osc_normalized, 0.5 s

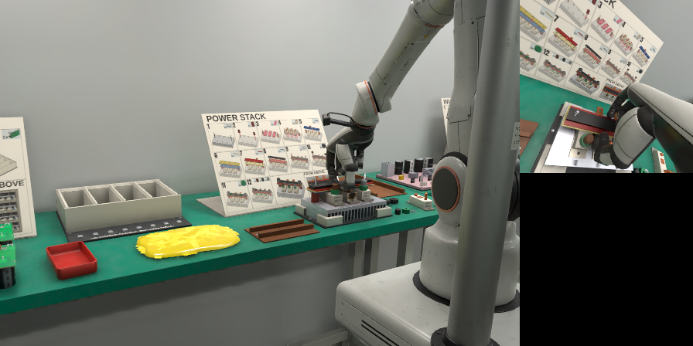R 573 -138 73, -3 0 -100, 96 -29 -3, 22, tips 23 36 154, 24 97 156, 9 62 96, -14 58 86, -30 57 77. Base. Camera -399 670 398, 85 -48 -22, -49 -87 2

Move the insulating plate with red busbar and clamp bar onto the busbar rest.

[0.002, -0.003, 0.055, 0.043, -0.013, 0.046, 0.91, 0.000, 0.000, 0.000, 0.000, 0.000, 0.000, 0.000, 0.000, 0.000, 0.000, 0.000, 0.000, 0.000, 0.000, 0.000, 0.000, 0.000, 0.000]
